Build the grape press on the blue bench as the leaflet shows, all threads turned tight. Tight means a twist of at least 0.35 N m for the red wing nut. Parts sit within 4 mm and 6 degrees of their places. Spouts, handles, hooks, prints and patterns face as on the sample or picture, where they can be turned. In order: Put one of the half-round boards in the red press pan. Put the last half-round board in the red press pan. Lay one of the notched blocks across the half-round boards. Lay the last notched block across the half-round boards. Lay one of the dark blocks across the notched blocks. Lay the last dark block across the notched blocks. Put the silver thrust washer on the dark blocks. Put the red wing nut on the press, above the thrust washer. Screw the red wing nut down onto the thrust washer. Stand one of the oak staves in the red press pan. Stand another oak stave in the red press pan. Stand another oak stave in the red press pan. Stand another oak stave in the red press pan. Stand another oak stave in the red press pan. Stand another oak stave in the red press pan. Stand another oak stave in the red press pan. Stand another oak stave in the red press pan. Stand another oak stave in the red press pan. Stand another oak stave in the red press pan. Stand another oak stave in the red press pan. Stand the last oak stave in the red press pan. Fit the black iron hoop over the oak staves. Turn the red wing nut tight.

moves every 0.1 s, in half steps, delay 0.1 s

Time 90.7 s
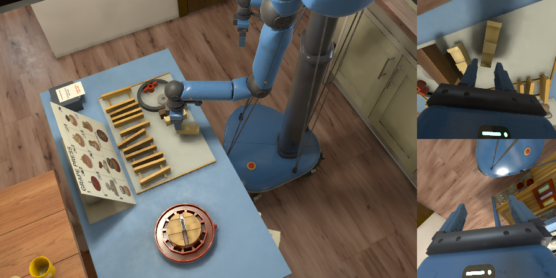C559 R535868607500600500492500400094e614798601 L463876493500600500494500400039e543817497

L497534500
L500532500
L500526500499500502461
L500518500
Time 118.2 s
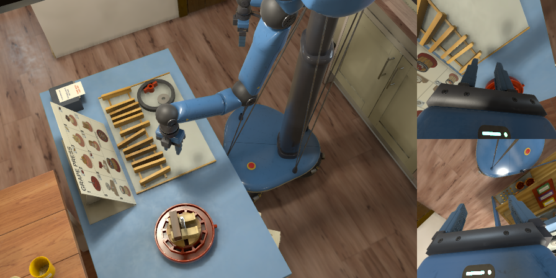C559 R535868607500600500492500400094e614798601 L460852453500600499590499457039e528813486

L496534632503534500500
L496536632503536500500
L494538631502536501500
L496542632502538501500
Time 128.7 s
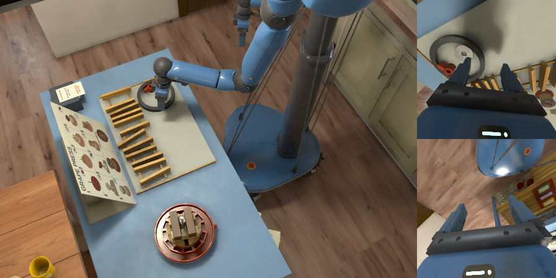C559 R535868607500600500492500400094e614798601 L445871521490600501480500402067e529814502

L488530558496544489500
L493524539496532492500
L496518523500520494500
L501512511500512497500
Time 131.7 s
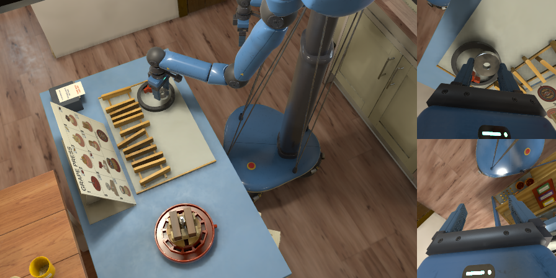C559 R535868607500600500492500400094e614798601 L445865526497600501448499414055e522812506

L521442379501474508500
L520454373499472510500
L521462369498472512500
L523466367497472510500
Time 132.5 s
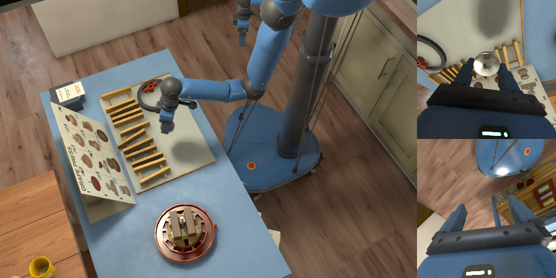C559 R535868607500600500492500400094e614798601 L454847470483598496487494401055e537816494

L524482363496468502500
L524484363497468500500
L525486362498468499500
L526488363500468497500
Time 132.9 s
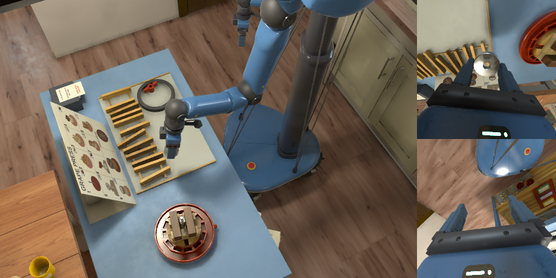C559 R535868607500600500492500400094e614798601 L459844441483598490511492401055e533815488

L526490363501466496500
L525490364504466495500
L525492364508464494500
L525494367509462492500
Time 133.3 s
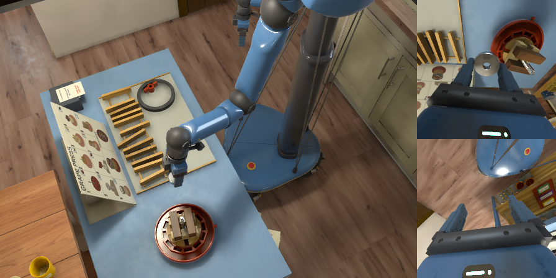C559 R535868607500600500492500400094e614798601 L465842411489599490535494407055e525810474

L522494377509464492500
L518496392509466492500
L511498418508470494500
L508498444507478495500
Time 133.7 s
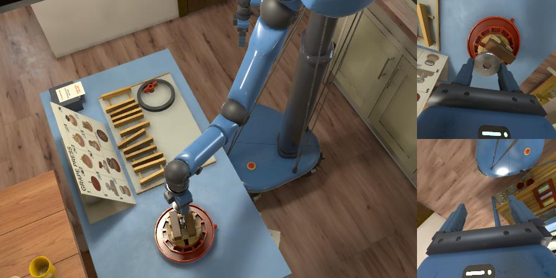C559 R535868607500600500492500400094e614798601 L469842386497600496558499419055e518799454

L502498463505486497500
L499498476504490498500
L497500487
L498500493
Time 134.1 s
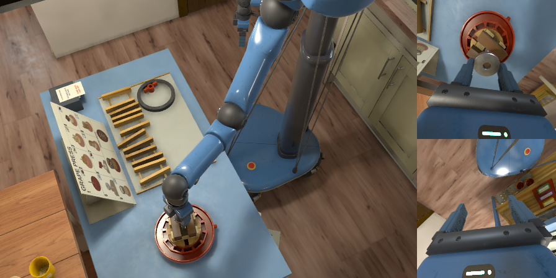C559 R535868607500600500492500400094e614798601 L469842379499600500566500425055e514791445

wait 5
L499498502
hold
hold
hold
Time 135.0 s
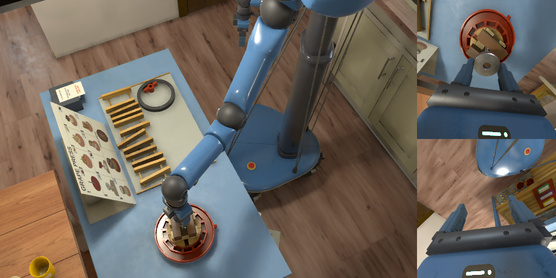C559 R535868607500600500492500400094e614798601 L469842379499600500566500425055e514791445

L502504501
L503512503
L502520501
L500528500
L502532501
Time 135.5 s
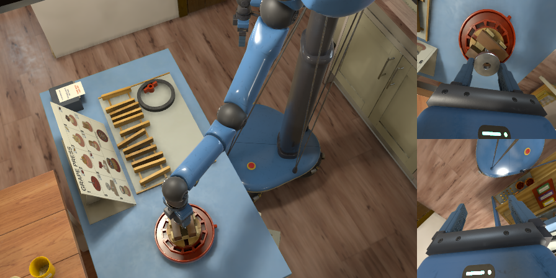C559 R535868607500600500492500400094e614798601 L469845379499600500566500425055e514791445

L502532501
L500530500
L500528500
L500520500
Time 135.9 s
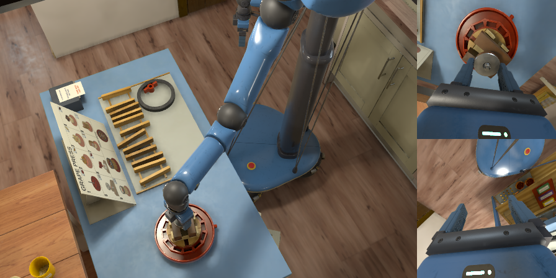C559 R535868607500600500492500400094e614798601 L469852379499600500566500425055e514791445

L500512500
L502504501
L502500501
hold
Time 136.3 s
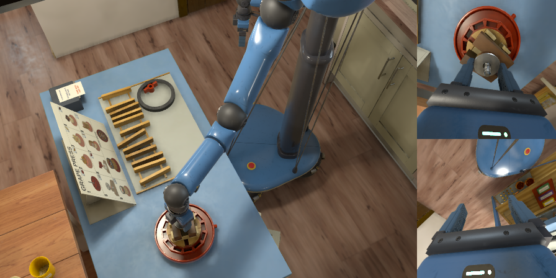C559 R535868607500600500492500400094e614798601 L469856379499600500566500425055e514791445

hold
L500498500501500498510
L500498500501500498507
hold
hold
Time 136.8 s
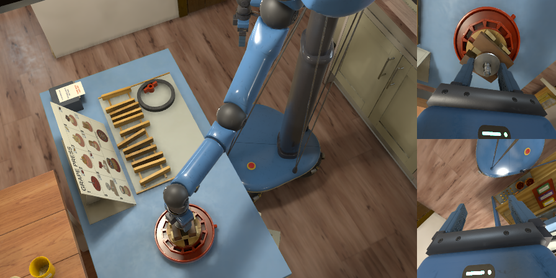C559 R535868607500600500492500400094e614798601 L469856379500600500566500425055e514790445

hold
hold
L500496500
L500488500
L499468502
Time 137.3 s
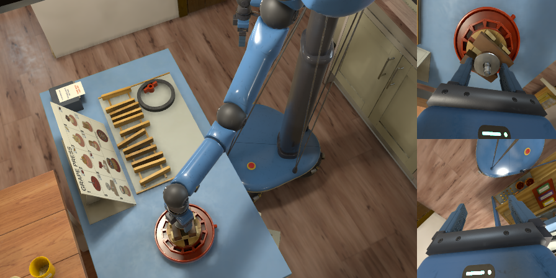C559 R535868607500600500492500400094e614798601 L469856379500600500566500425062e514790445

L496440505
L484430528500500500481
L469442571500498500500
L461470606500498500500
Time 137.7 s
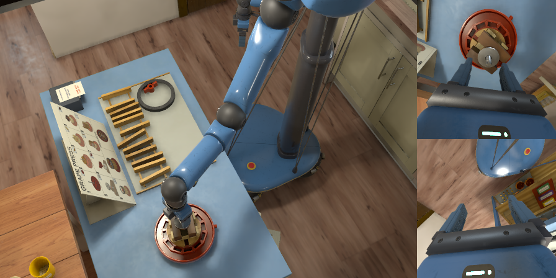C559 R535868607500600500492500400094e614798601 L468845381500600500566500425062e514792446

L458500621500498500500
L459520630500496500500
L463528628
L465532625502498501500
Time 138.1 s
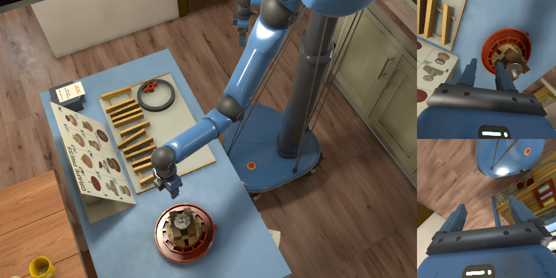C559 R535868607500600500492500400094e614798601 L459842406500600499568499427043e514802462

L465534625502496501500
L467536626
L469536628502498501500
L469536628502496501500
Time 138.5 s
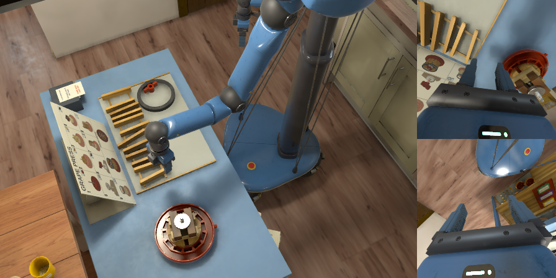C559 R535868607500600500492500400094e614798601 L452850434499600499570500428043e517808477

L468536625
L470536626503498500500
L470536626502496501500
L470536626
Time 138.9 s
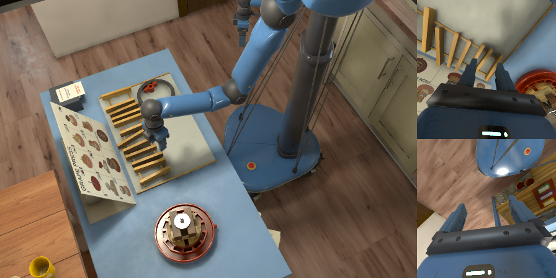C559 R535868607500600500492500400094e614798601 L445858461499600499571500430043e520811487

L471534625503498500500
L470534626503498500500
L470532626500496500500
L473532629500496500500
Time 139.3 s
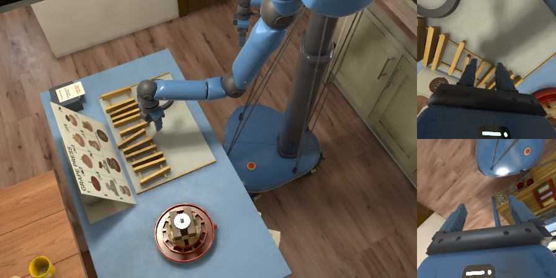C559 R535868607500600500492500400094e614798601 L439865489499600500573500431043e519811495

L473532629
L474530627503498500500
L474526627503496500500
L475522623
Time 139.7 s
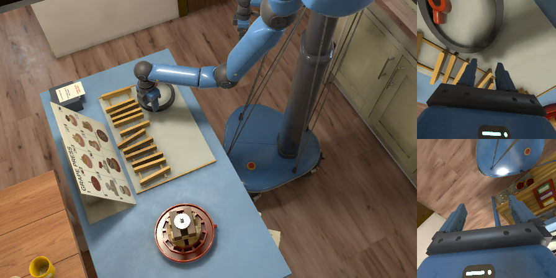C559 R535868607500600500492500400094e614798601 L433873517500600499574500433043e512808504

L479516615500498500500
L486508595
L493498570
L498492546
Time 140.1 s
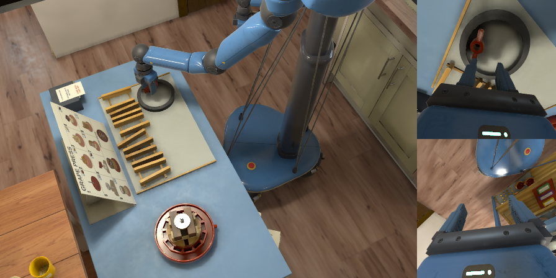C559 R535868607500600500492500400094e614798601 L429877542500600499576499435043e502801515

L501490527
L503490515
L502490507
L500494503
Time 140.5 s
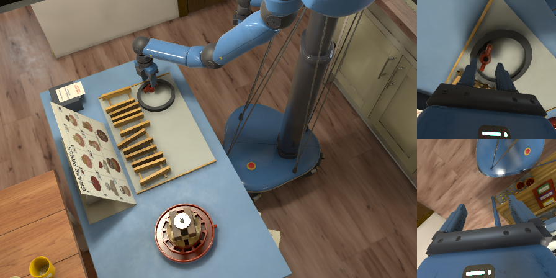C559 R535868607500600500492500400094e614798601 L429875549500600499576500435043e501800519

hold
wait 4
L501500498
hold
hold
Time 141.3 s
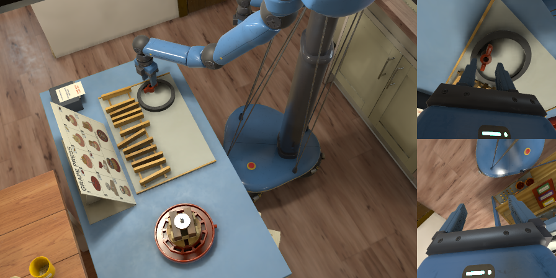C559 R535868607500600500492500400094e614798601 L429874550500600500576500435043e501800519

hold
L500506500
L500516500
L498526499500498500500
L497534500
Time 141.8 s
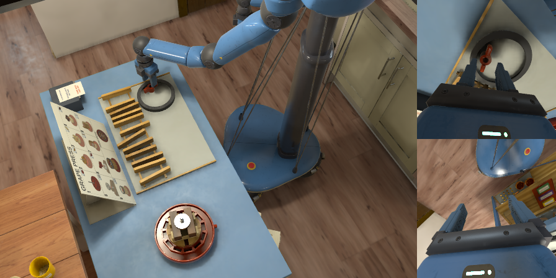C559 R535868607500600500492500400094e614798601 L429876549500600500576500435043e501799519

L500532500
L502526501502500501460
L500518500502500501460
L500510500500500500460
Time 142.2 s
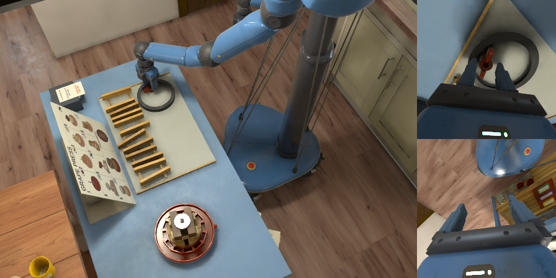C559 R535868607500600500492500400094e614798601 L429883550500600500576500435043e499798520

L500504500
L500502500500500500468
hold
hold
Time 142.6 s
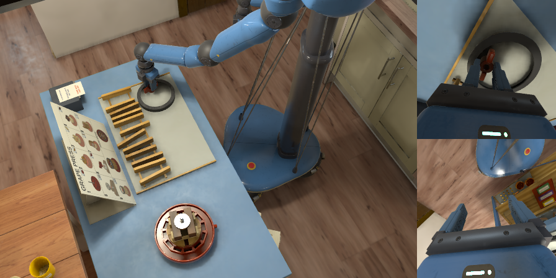C559 R535868607500600500492500400094e614798601 L429884550500600500576500435030e498797520

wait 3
L500496500
L501490496
L505476478500494500500
L512464455500484500500
L519456425500472500500
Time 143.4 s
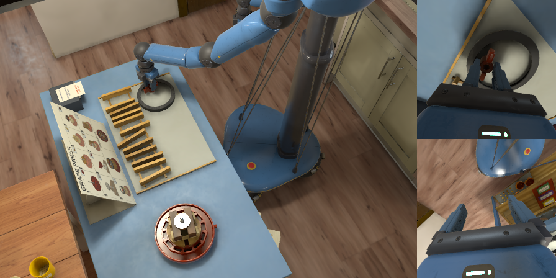C559 R535868607500600500492500400094e614798601 L429882548500600500577500437030e500799518

L526454397500464500500
L531456382500460500500
L530458377498460499500
L529462378498462499500
